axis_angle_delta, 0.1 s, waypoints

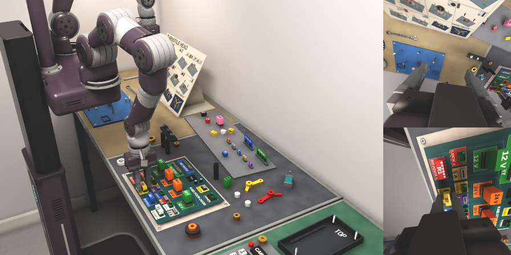R 98 -363 35, -1 0 -100, 100 -7 -1, 24. L 387 146 289, 0 0 -100, 0 -100 0, 94. Base. Camera -301 -1407 846, 43 76 -48, 86 -51 -3

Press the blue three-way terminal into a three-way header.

right position: 0.2 0.0 0.7; rotation: 0.52 -0.26 -0.82 0.2
left position: 0.0 0.0 0.0; rotation: -0.84 -0.55 0.04 0.1
base: 0.1 0.0 0.1
